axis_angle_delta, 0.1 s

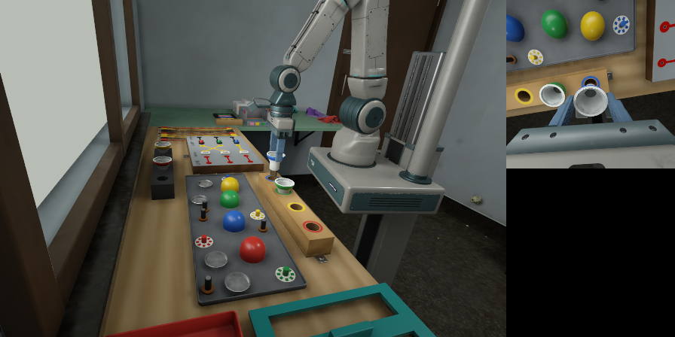R 344 57 135, 0 -1 -100, 9 -100 1, 57. Camera 525 828 408, -13 -91 -39, -99 11 8

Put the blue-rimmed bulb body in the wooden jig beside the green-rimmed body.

position: 0.0 0.0 -0.1; gripper: 5.2
